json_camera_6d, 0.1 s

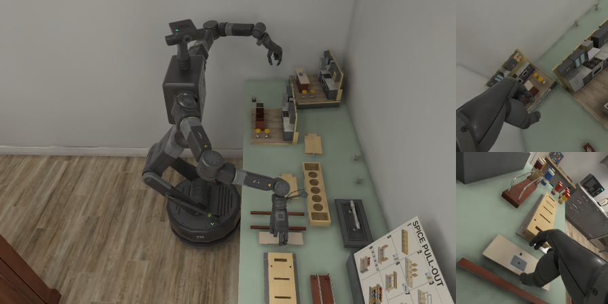R 231 356 1461, 3 72 69, -4 69 -72, 63, tips 15 8 124, 24 86 125, 6 86 125, -10 40 66, -21 39 59. L 284 -535 2057, 4 72 69, -98 -12 18, 11, tips 15 -28 124, 15 -65 125, 6 -43 75, -10 -40 66, -22 -39 60. Base. Camera 2124, -3 -72 -69
{"right": {"position": [0.231, 0.356, 1.461], "rotation": [0.998, 0.007, -0.055, -0.044, 0.691, -0.722], "gripper": 0.063, "thumb": [0.015, 0.008, 0.124], "index": [0.024, 0.086, 0.125], "middle": [0.006, 0.086, 0.125], "ring": [-0.010, 0.040, 0.066], "little": [-0.021, 0.039, 0.059]}, "left": {"position": [0.284, -0.535, 2.057], "rotation": [-0.216, 0.682, -0.699, -0.976, -0.123, 0.182], "gripper": 0.011, "thumb": [0.015, -0.028, 0.124], "index": [0.015, -0.065, 0.125], "middle": [0.006, -0.043, 0.075], "ring": [-0.010, -0.040, 0.066], "little": [-0.022, -0.039, 0.060]}, "base": [0.000, 0.000, 0.000]}

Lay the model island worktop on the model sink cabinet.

{"right": {"position": [0.230, 0.356, 1.462], "rotation": [0.998, 0.007, -0.055, -0.044, 0.691, -0.722], "gripper": 0.065, "thumb": [0.015, 0.006, 0.124], "index": [0.024, 0.086, 0.125], "middle": [0.006, 0.088, 0.125], "ring": [-0.010, 0.040, 0.065], "little": [-0.021, 0.039, 0.058]}, "left": {"position": [0.284, -0.536, 2.058], "rotation": [-0.216, 0.682, -0.699, -0.976, -0.123, 0.182], "gripper": 0.012, "thumb": [0.015, -0.028, 0.124], "index": [0.015, -0.066, 0.125], "middle": [0.006, -0.044, 0.075], "ring": [-0.010, -0.040, 0.066], "little": [-0.021, -0.039, 0.060]}, "base": [0.000, 0.000, 0.000]}
